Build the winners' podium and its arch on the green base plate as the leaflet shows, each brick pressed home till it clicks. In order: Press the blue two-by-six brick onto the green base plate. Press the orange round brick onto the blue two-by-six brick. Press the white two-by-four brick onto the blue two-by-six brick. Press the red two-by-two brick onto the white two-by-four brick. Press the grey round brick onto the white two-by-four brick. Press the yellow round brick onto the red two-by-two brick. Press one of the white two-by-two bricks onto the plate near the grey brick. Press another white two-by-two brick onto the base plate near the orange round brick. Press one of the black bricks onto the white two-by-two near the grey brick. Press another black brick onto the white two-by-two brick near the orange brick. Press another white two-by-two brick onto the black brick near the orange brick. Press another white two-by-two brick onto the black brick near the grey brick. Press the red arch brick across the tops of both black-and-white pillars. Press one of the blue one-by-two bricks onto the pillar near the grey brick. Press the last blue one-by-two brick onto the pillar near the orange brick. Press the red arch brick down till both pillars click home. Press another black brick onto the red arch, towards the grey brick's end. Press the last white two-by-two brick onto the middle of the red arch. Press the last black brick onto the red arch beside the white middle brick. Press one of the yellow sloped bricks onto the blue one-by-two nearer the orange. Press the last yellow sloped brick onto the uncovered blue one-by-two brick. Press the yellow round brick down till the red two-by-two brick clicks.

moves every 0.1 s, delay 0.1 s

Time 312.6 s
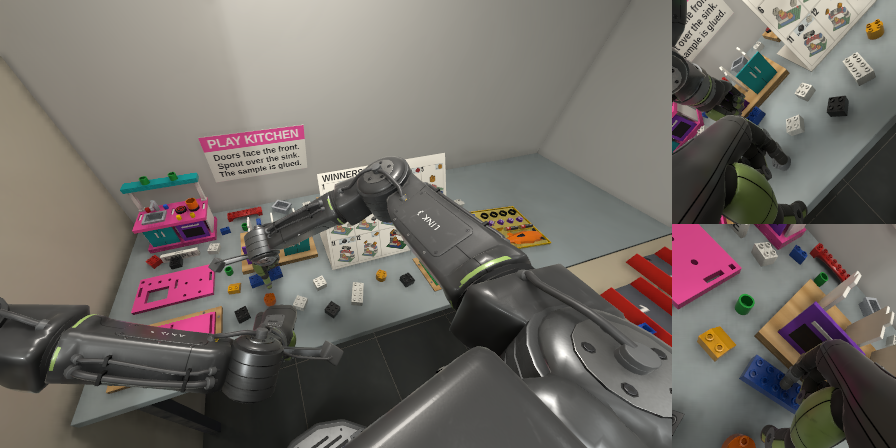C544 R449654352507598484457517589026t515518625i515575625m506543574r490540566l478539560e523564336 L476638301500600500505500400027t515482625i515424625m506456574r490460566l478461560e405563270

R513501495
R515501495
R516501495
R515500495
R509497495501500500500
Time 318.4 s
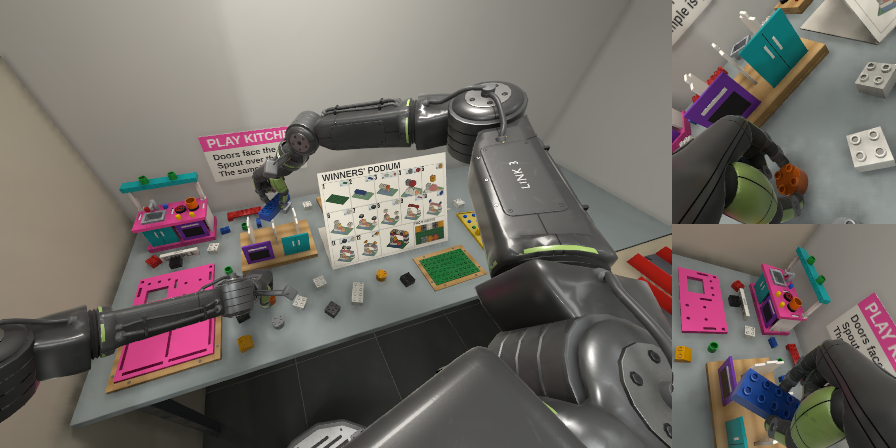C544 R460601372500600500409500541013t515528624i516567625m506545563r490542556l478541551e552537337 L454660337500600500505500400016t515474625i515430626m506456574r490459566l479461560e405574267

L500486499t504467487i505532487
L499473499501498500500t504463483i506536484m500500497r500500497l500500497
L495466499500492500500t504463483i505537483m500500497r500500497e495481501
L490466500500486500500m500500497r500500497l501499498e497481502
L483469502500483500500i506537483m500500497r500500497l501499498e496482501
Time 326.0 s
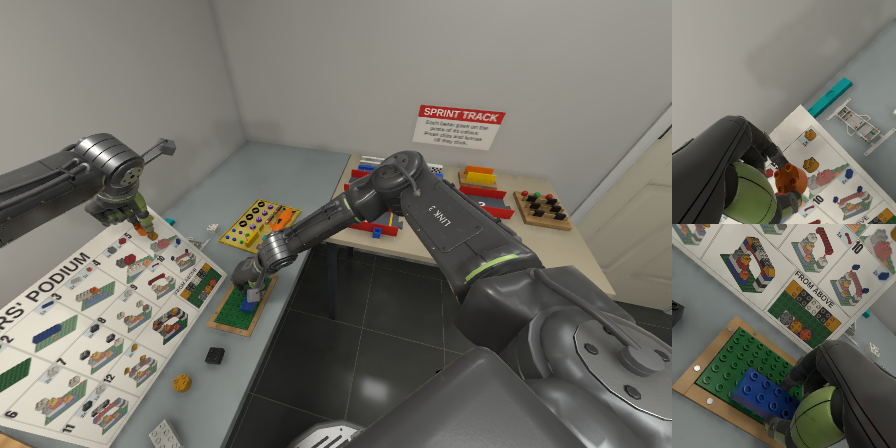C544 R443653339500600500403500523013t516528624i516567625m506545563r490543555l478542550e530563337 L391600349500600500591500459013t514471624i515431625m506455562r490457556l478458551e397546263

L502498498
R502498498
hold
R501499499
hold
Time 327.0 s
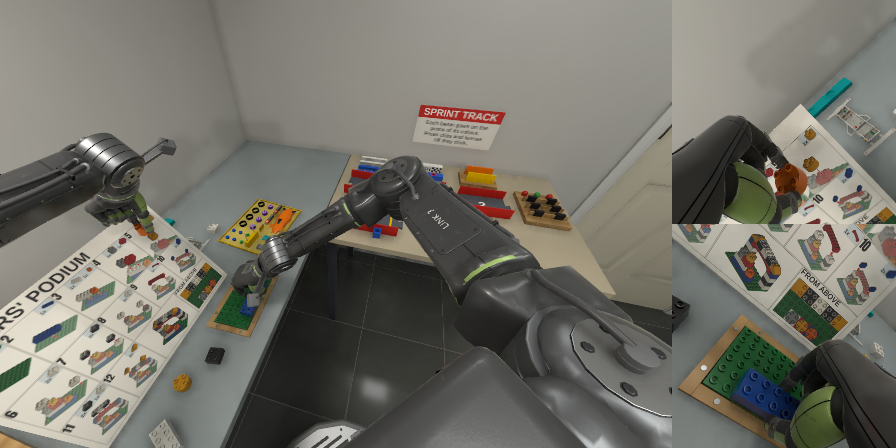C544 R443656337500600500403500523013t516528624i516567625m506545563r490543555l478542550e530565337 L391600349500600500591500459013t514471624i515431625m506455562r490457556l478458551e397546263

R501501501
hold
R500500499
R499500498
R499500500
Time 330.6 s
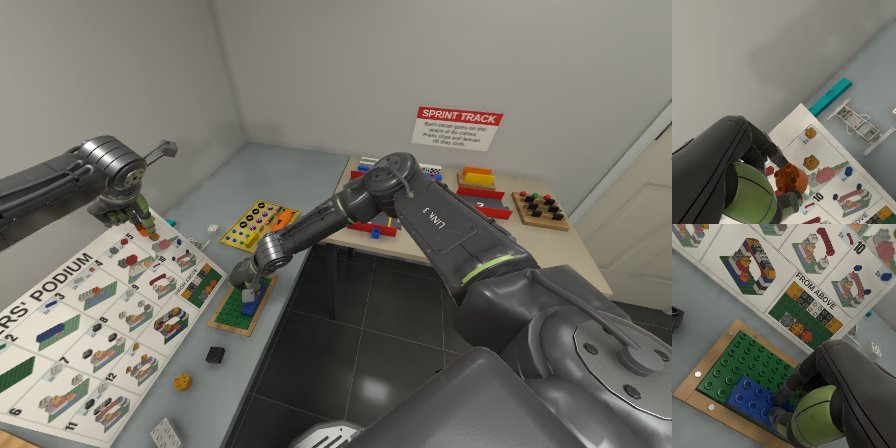C544 R441654339501600499403501524000t514537623i516554624m506544573r490541565l479539559e526563338 L391601350500600500591500459013t515471624i515431625m506455562r490457556l478458551e396547265

Rm500500497r500500497
Rm500500497r500500497l501500497
R505523500
Rm500500497r500500497l500500498
Rm500500497l500500498
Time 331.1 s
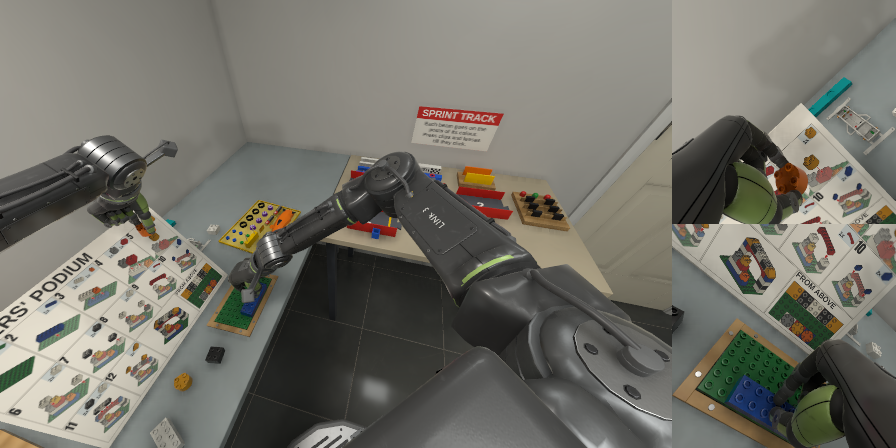C544 R441654339502600499403502525000t514537623i517553624m506544569r490540561l479539555e526563338 L391601350500600500591500459013t515471624i515431625m506455562r490457556l478458551e396547265

hold
Rm500500497r500501498l500501498
R506524500 Lt504464484
hold
R506525500t502510497i501492497m500501498r500501499l500501499
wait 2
R503509500t502509498i501493497m500500501
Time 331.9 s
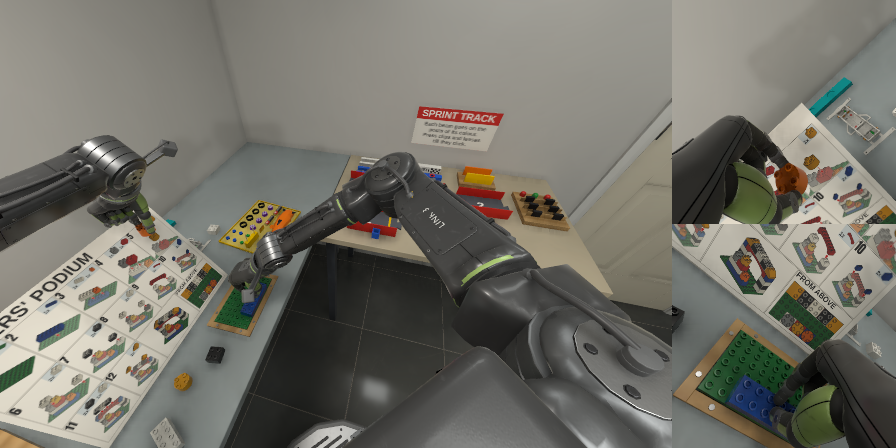C544 R441654339502600500403502524000t514537623i517553624m507545563r490541557l478541551e526563338 L391601350500600500591500459013t514471624i515431625m506455562r490457556l478458551e396547265

R502495502500500500500t501498501i499504501m500499511r500499509l501498508
R504491515t501498501i500499500r500499508
R507492526501500503500t501505499i501494498m500499505r499500504l500500504e510498503
R507496517t501510497i502489496m500500497r500500497l500500498e508503502 Le501498501
Rt499497502i499505502m500500502r500500502l500500501e502502500
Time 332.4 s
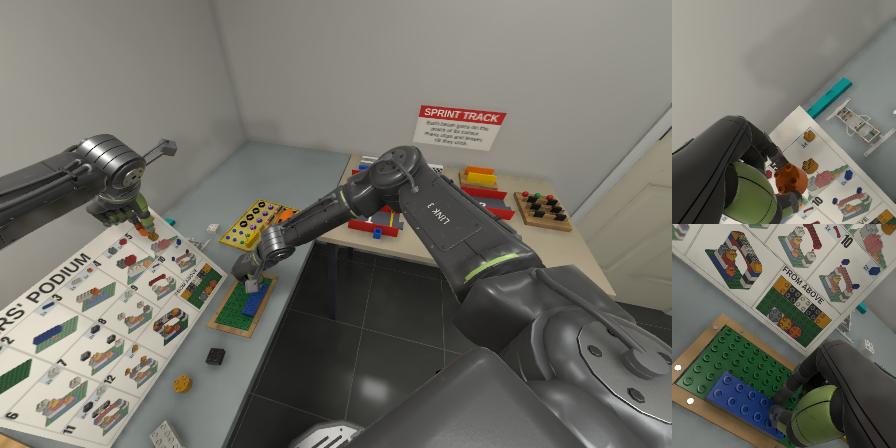C544 R443651344501600500403501524000t515539623i517552624m507544573r490541564l479539558e530560337 L392600349500600500591500459013t514471624i515431625m506455562r490457556l478458551e397546262

R500499499i499506502r500500502l500500502
R500506498t500496501r500500502l500500502
R501510499500500499500r500500501l500500501
R503513499
R505517498499500498500r500500501
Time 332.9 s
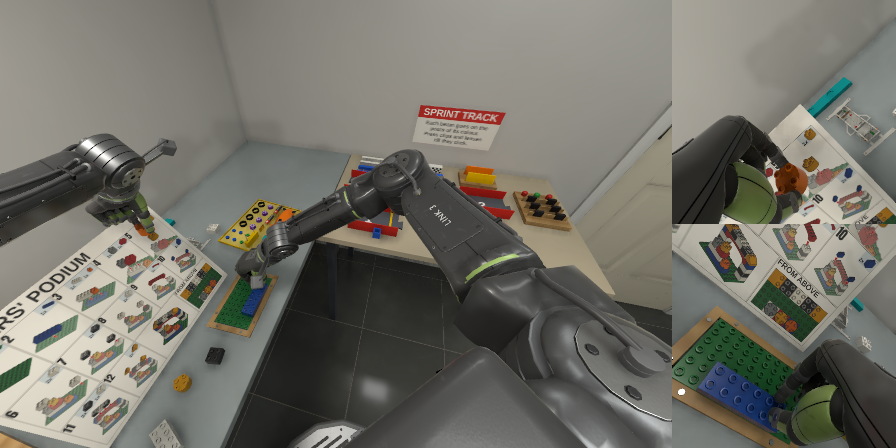C544 R443653346500600500403500524000t515535624i516557626m507544575r490540565l478539559e530562337 L391601349500600500591500459013t514471624i515431625m506455562r490457556l478458551e397545263

R506522498
R505522499
hold
Rt502499502
hold
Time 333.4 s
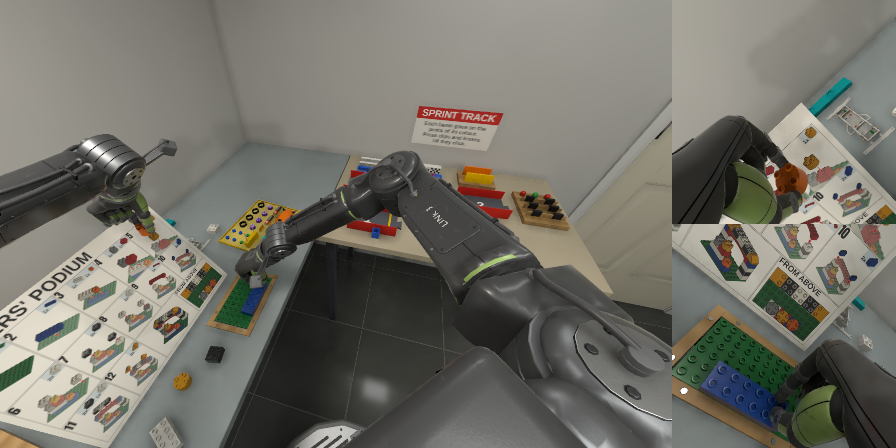C544 R443653347501600499403501525000t514537623i516558626m507544575r490540566l478539559e528563339 L391600350500600500591500459013t514471624i515431625m506455562r490457556l478458551e396546265

Rt503497503
R506524499
R506526499t503495502
R507527499499500498500
Rt504494502
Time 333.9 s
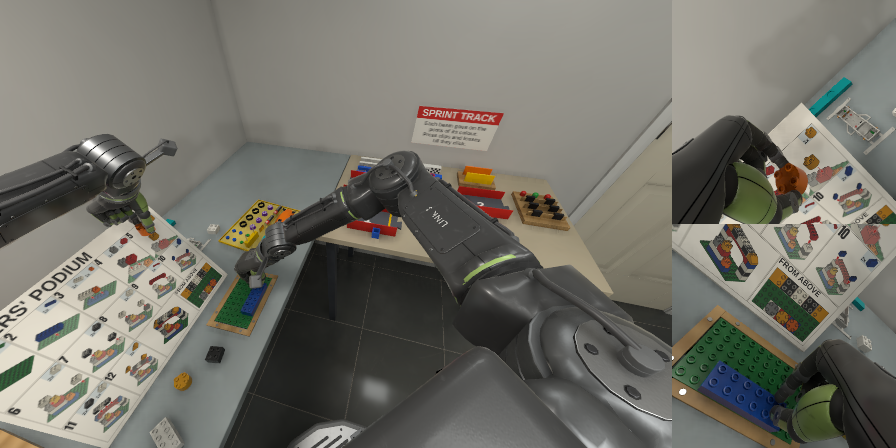C544 R442653347501600500403501524000t514539624i516557626m507544575r490540566l478539559e527563339 L391600350500600500591500459013t514471624i515431625m506455562r490457556l478458551e396546265

hold
Rt505493503
R506524499t505487502i499505500
R504510499499500499500t505485502i499506500
R501496496500500500500t505490502i500499500
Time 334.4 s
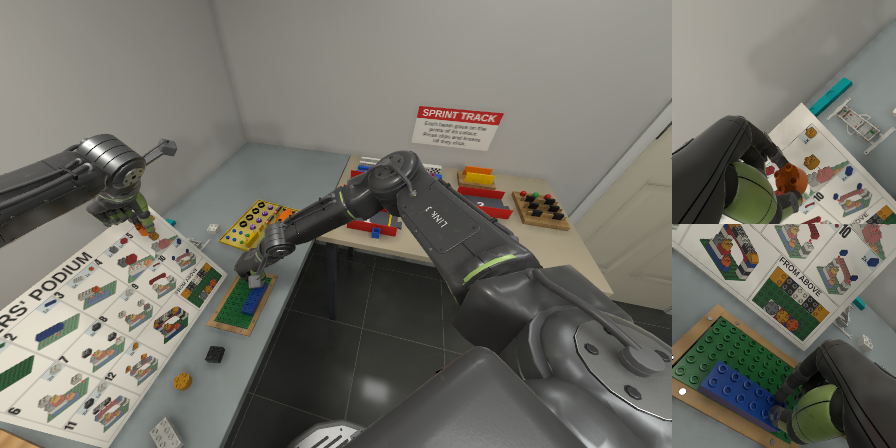C544 R443653347502600500403502525000t514539623i516560626m507544575r490540566l478539559e527563339 L391600350500600500591500459013t514471624i515431625m506455562r490457556l478458551e396546265

R496492483t504490503
R493492469500500502500t500502501
R494495461500500502500t497507499
R494496464500500502500
R496499479
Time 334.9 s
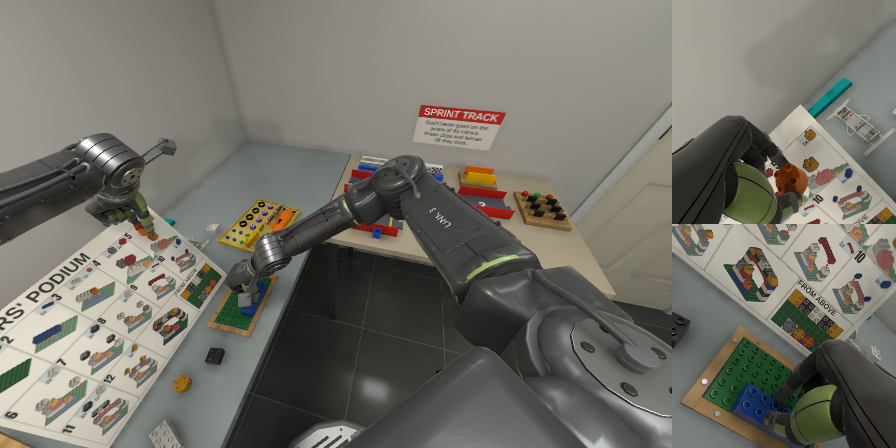C544 R441651333501600500403501525002t516533625i516557626m507544575r490540566l478539559e530565337 L392600349500600500591500459013t514471624i515431625m506455562r490457556l478458551e397545263

R498501493t499502499
R500502500e495500499
R501504500e495501499
R502509499e497503499
R504514498500499499500e496508498
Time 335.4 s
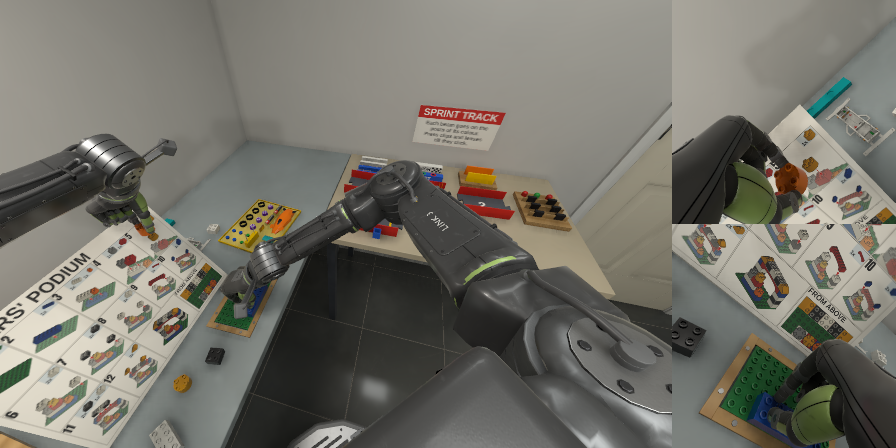C544 R440653330500600500403500525000t515536624i516557626m507544575r490540566l478539559e529567336 L392601349500600500591500459013t514471624i515431625m506455562r490457556l478458551e397545263

R505518498499500498500
R505521500499500498500
R505522501t502499501
Rt503499502
Rt503500501i501496499m500500499
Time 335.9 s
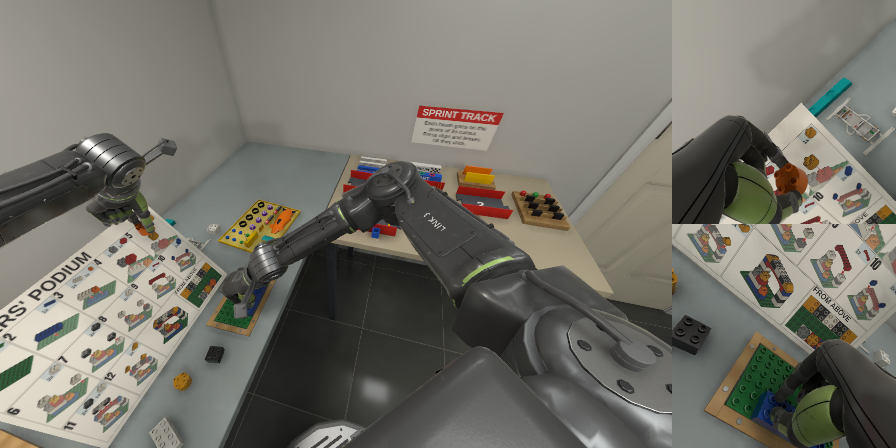C544 R439653331501600500403501524000t513538623i516558626m507544575r490540566l478539559e526567338 L391600350500600500591500459013t514471624i515431625m506455562r490457556l478458551e396546265

Rt502504499i501492497m500500497r500500498l500500498
R505520500t503506498i502491497l501500498
R505509500t502500500i500499499
R506496500t501489501i499511500m500500501r500500501l500500501 L501501501
R511479497499495500500t501480502i499518500r500500502l500500502 L511508499500498500500
R519463493500490501500t500481501i499519500m500500502e519465507 L524515496500497500500
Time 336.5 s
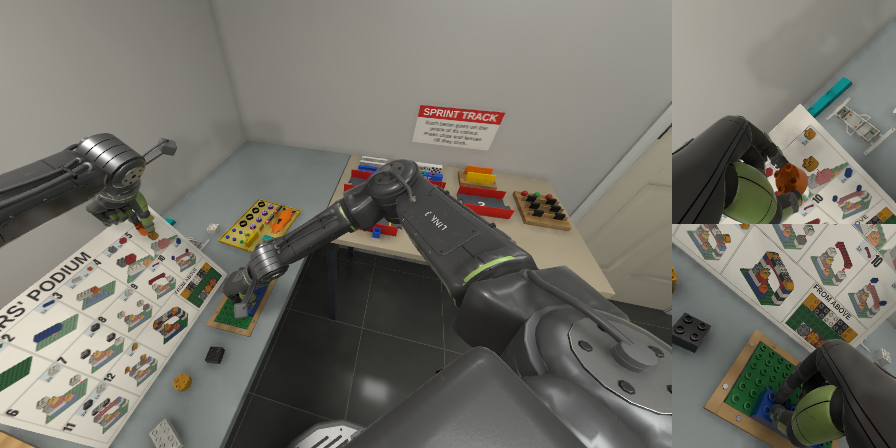C544 R441653330503600499403503524000t515537623i516558625m507544572r490540564l479539558e529566337 L391601349500600500591500459013t514471624i515431625m506455562r490457556l478458551e397545263

R532466486500488501500i499511500 L536522494500497500500
R541477482500488501500i500504500 L543528494500496500500
R545487482500487500500 L545532496500496500500
R546492483500487500500 L543533498500496500500
R546495482499487500500e541493497 L542534497500496500500e526517518
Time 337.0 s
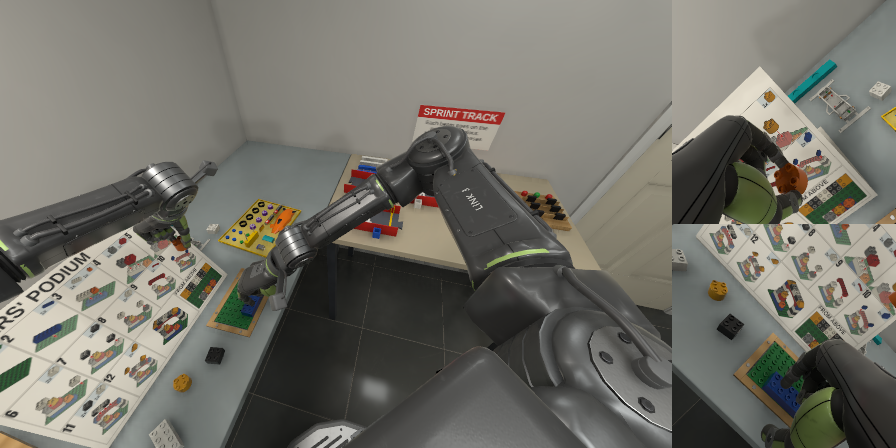C544 R458639324501600500400501503027t515518624i515576625m507544574r490540566l479539559e545552340 L410614348500600500594500465013t514471624i515431625m506455562r490457556l478458551e403552269

R546497480499487500500e547503495 L543533496500496500500
R546497480500488500500e549509491 L543531496500496500500
R546496481500488500500e549509487 L542532496500496500500e531531513
R544498481499488500500e546509484 L539535495500496500500e531542509
R539496482499489500500e540504483 L534533496500496500500e531544503
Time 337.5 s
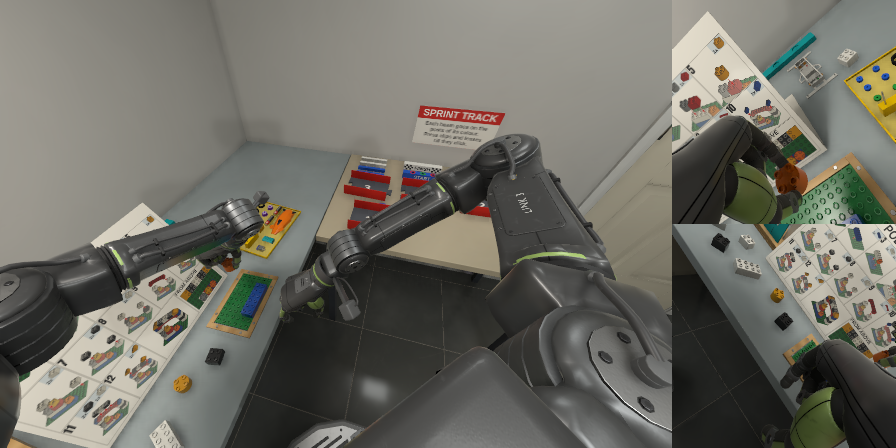C544 R483638314500600500402500479027t515518624i515576625m507544574r490540566l479539559e571555335 L433633346500600500596500472013t514471624i515431625m506455562r490457556l478458551e417564276

R530497485500491500500e531503485 L521530497500497500500e526537500
R521498489500493500500e523504487 L508525498e516526497
R511499494500496499500e512503493 L500514499
L499504499
hold
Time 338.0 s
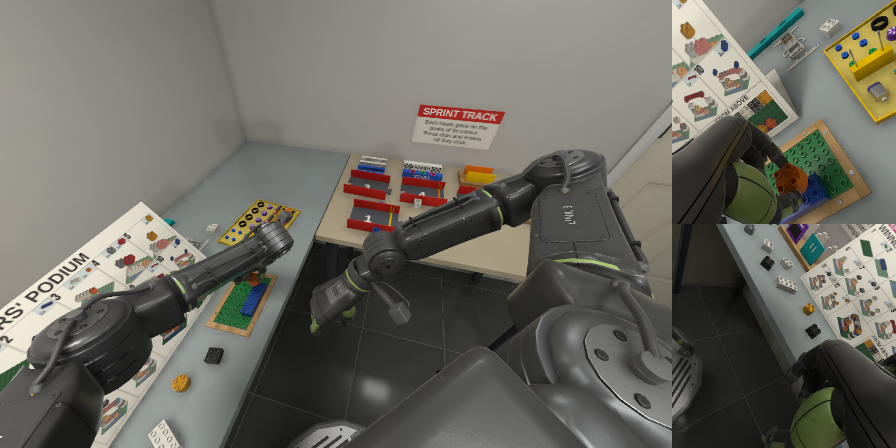C544 R498636308499600500406500465027t515518624i515576625m507544574r490540566l479539559e587556327 L443647346500600499597500476013t514471624i515431625m506455562r490457556l478458551e427580277

hold
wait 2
L499499498
hold
hold
L499499499
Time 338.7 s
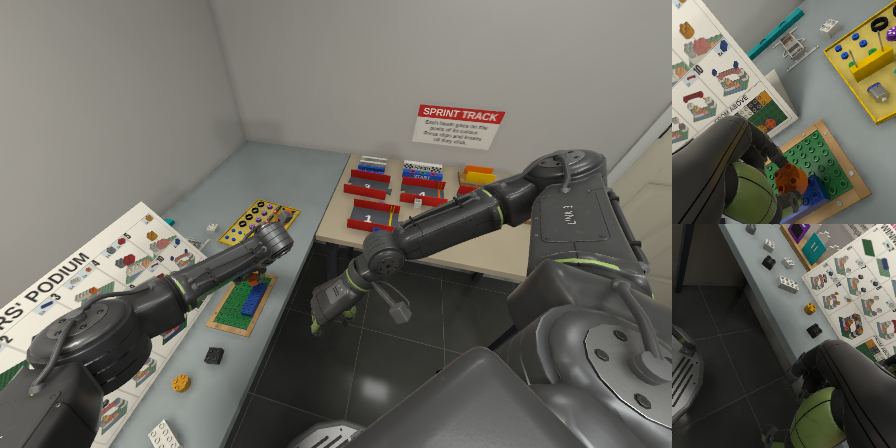C544 R498636308500600500406500465027t515518624i515576625m507544574r490540566l479539559e587556327 L443647346500600500597500476013t514471624i515431625m506455562r490457556l478458551e427580277

hold
hold
R500499498 L504508496501499500500e505509497
L507517494e509518495
L505515495501500500500
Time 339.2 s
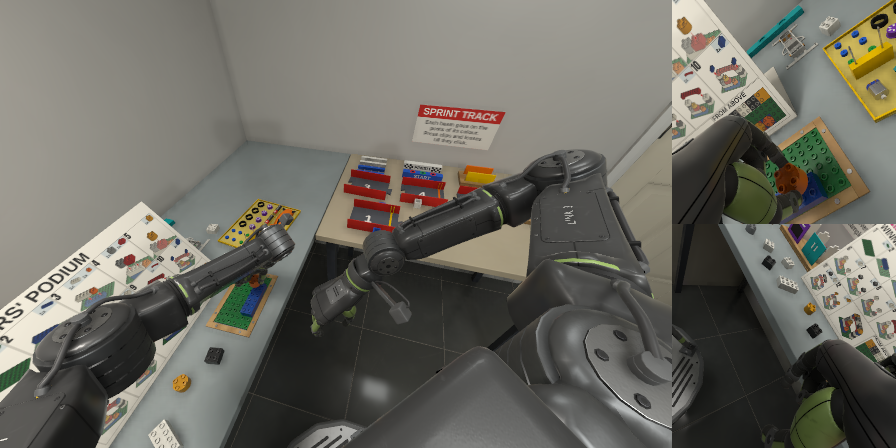C544 R498636308500600500406500465027t515518624i515576625m507544574r490540566l479539559e587556327 L444650345500600500597500477013t514471624i515431625m506455562r490457556l478458551e428582276

L502507498
L500501500
L499500502
L498500500
L498499497
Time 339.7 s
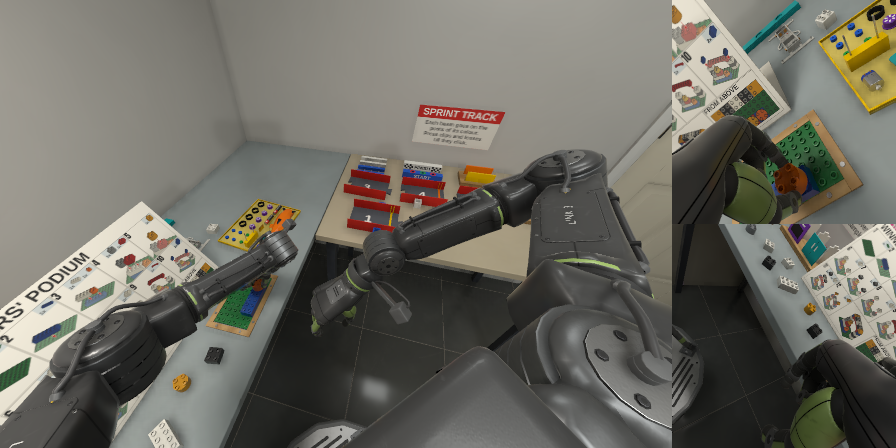C544 R498636308500600500406500465027t515518624i515576625m507544574r490540566l479539559e587556327 L445653345500600501597500477013t514471624i515431625m506455562r490457556l478458551e430585275

L498499498
L499500501
L500504500
L500508498500500499500
L500510498
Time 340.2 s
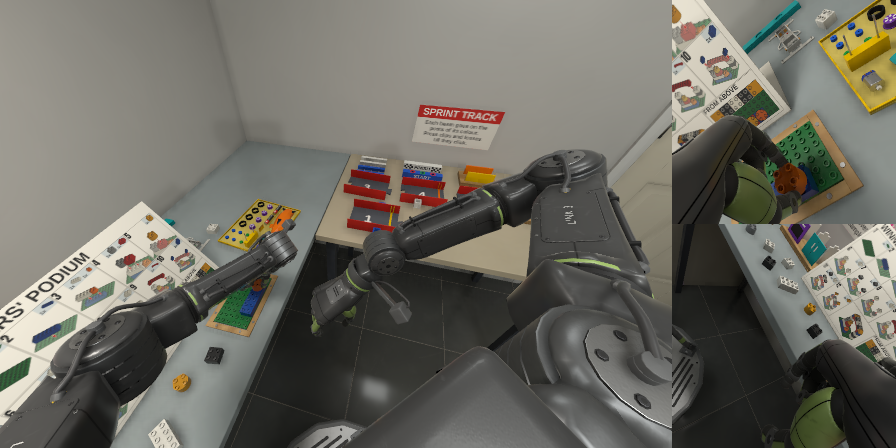C544 R498636308500600500406500465027t515518624i515576625m507544574r490540566l479539559e587556328 L445654345500600501597500477013t514471624i515431625m506455562r490457556l478458551e430585276

L500510498499500499500
L500510498
hold
hold
L500505498t502481494i503520495
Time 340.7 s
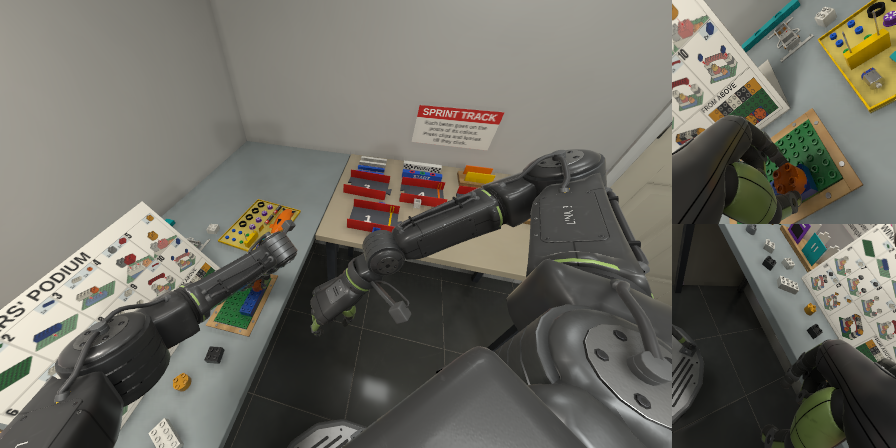C544 R498636309500600500406500465027t515518624i515576625m507544574r490540566l479539559e586556328 L444655346500600501597500477013t514471624i515431625m506455562r490457556l478458551e431586276

L500501498500500500500t501500500i500501500
L500500498t500502500i500498500
R498499498 Lt500504500i500496500
R489499492 Lt500511500i500492500m500501503r500501502l500501501
R478499485 L500497498t501511500i500491500m500501507r500503503l501502505
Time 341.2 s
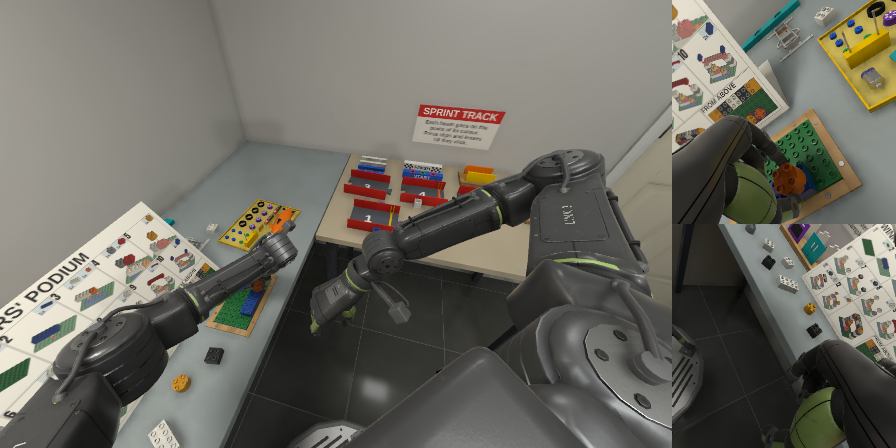C544 R497636308500600500406500465027t515518624i515576625m507544574r490540566l479539559e586556327 L445655345500600501597500477019t513475624i514428625m506455563r490457556l478458551e431586275

R467499479 L500485498t501506500i500497500m500502507r500502506l501501504
R459500475 L500471499t501501500i500502500m500501507r500501504l501502504
R456500474 L500457499i501503500m500500505l501501504
R456500474 L500449498r500500502l500501504e488475505
R456500473500500501500 L498446495500501500500m500499502r500500502l500499503e485472504
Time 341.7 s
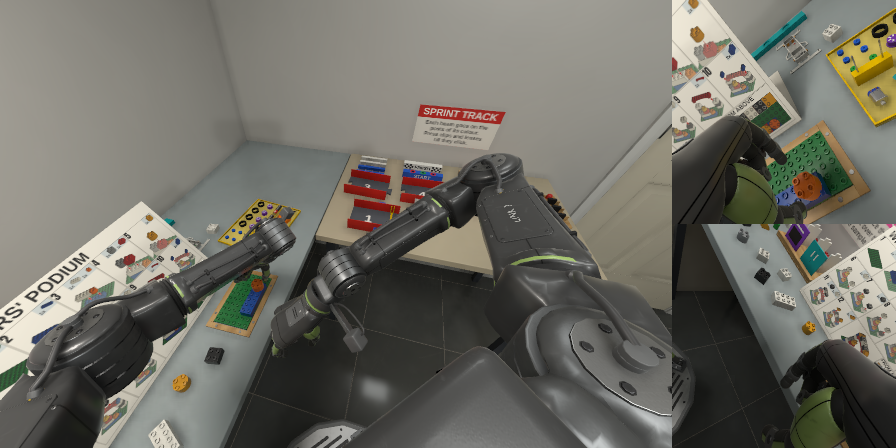C544 R477637296501600500406501465027t515518624i515576625m507544574r490540566l479539559e566563336 L445641345500600501597500477027t514483624i515424625m506457573r490460562l479461557e427582276

R456500473 L496447491r500500502l500500502e482469502
R458500474 L489452483r500500502e474468497
R462500476 L482459473r500500502e466464491
R469500481 L475472464r500500502e460463484
R477499486 L471484458e458464477
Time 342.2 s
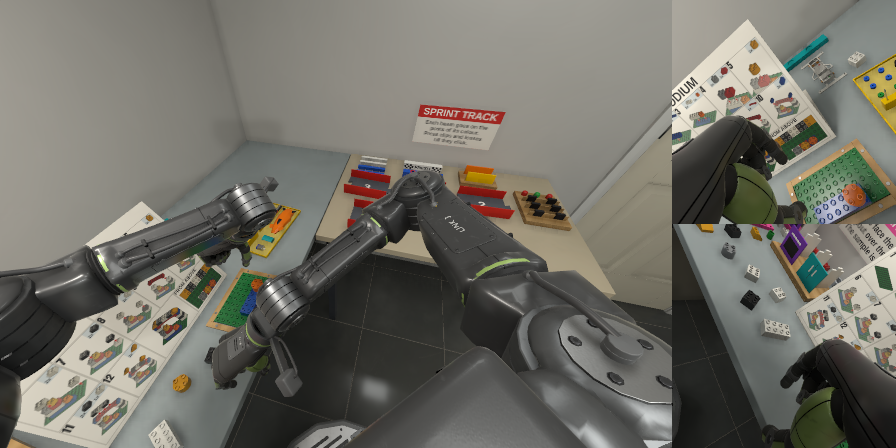C544 R455637283500600500406500465027t515518624i515576625m507544574r490540566l479539559e538571337 L439615336500600502597500476028t515482624i515424625m506456574r490460565l478461560e414564275

R488499492e489502498 L469494455499501500500e461467473
Re496498499 L469498455e465468469
L469501454e467479467
L469500454
L470500455
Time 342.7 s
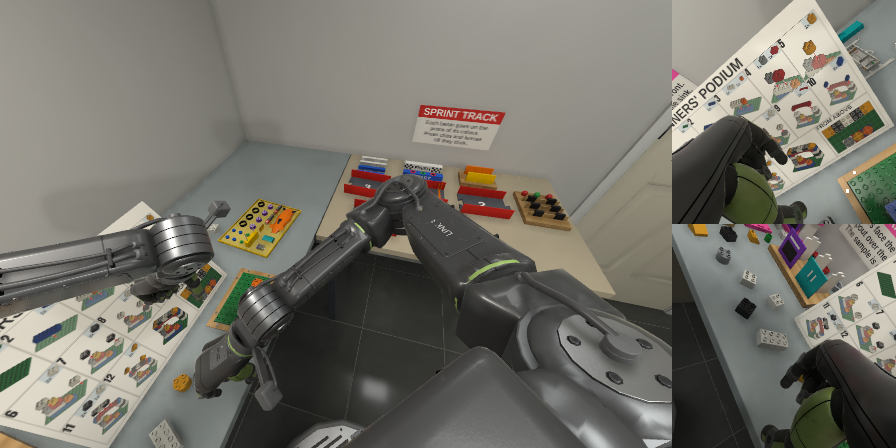C544 R451637281500600500406500465027t515518624i515576625m507544574r490540566l479539559e531573336 L423613312500600501597500475028t515482624i515424625m506456574r490460566l478461560e393547259

L469500455499500500500
L469501456e474498455
L470500456e476497450
L470500456e481499448
L471501455
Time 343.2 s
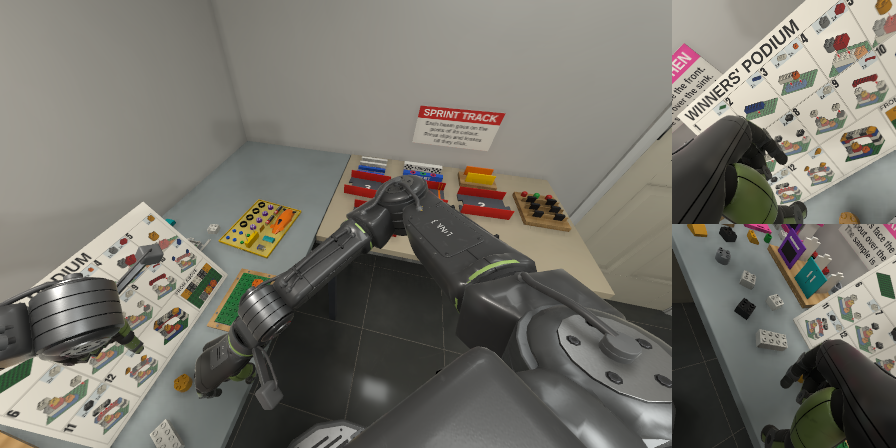C544 R451638281500600500406500465027t515518624i515576625m507544574r490540566l479539559e532573336 L406614288501600501597500475028t515482624i515424625m506456574r490460566l478461560e377546234

L470499455499501501500
L470500455
L471500456500500500500
L471500456
L469499457
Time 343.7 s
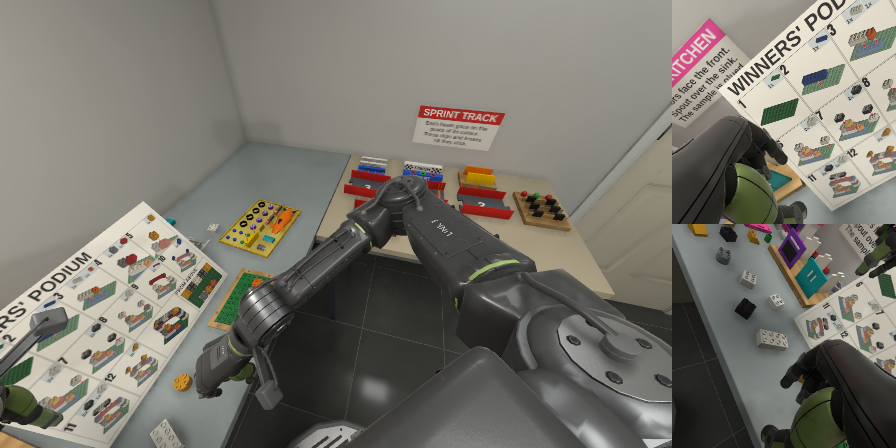C544 R451638281500600500406500465027t515518624i515576625m507544574r490540566l479539559e532573336 L389615264500600500597500474028t515482624i515424625m506456574r490460566l478461560e372550199

L467499459
L463500465
L457500473
L453500490
L452502505
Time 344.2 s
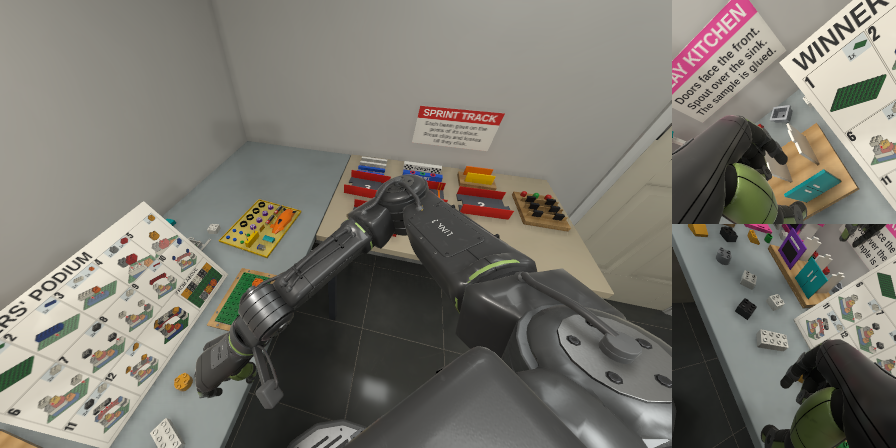C544 R451638281500600500406500465027t515518624i515576625m507544574r490540566l479539559e532573337 L367615246500600500597500474028t515482624i515424625m506456574r490460566l478461560e383556165

L458513513
L467524513
L482527509
L494523504
L500513500
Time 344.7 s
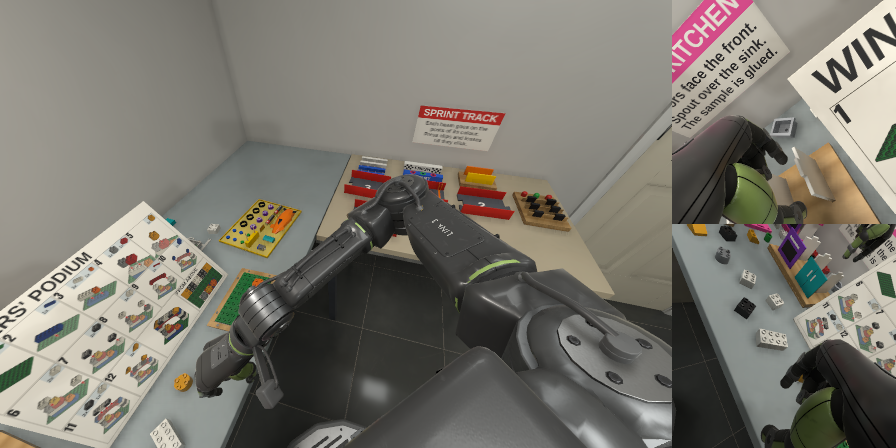C544 R451638281500600500406500465027t515518624i515576625m507544574r490540566l479539559e532573336 L350625251500600500597500474028t515482624i515424625m506456574r490460566l478461560e380555170

hold
hold
L502499500
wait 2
L502499500
R502499500 L503499501
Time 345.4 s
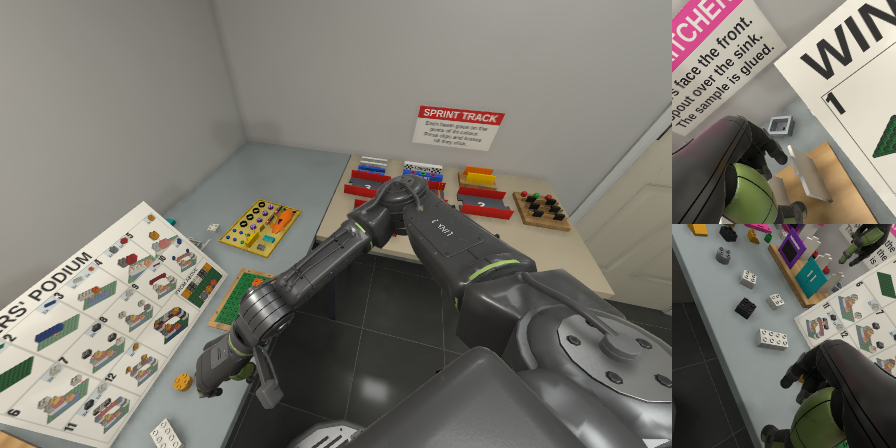C544 R451638281500600500406500465027t515518624i515576625m507544574r490540566l479539559e532573337 L349628251500600500597500474028t515482624i515424625m506456574r490460566l478461560e380555171

hold
hold
hold
R501499500 B501500503
B504500513
B507499528
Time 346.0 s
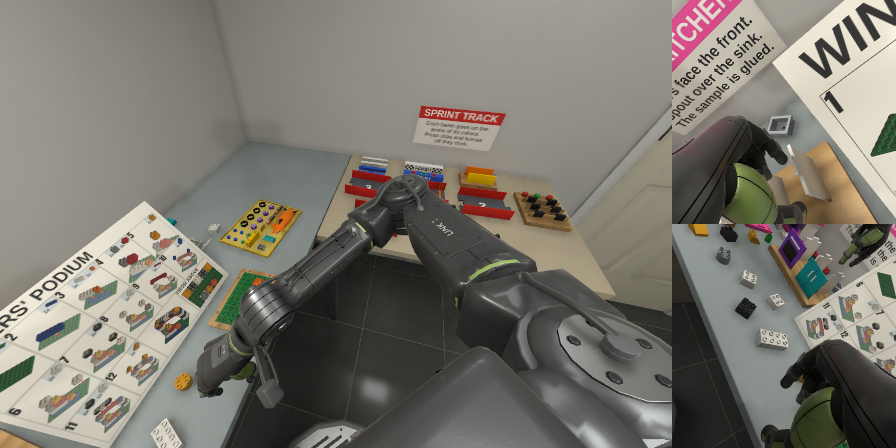C544 R451638282500600500406500465027t515518624i515576625m507544574r490540566l479539559e533573337 L350628252500600500597500474028t515482624i515424625m506456574r490460566l478461560e379555172

B511499542
B514499553
B517499561
B519499568
B520499572
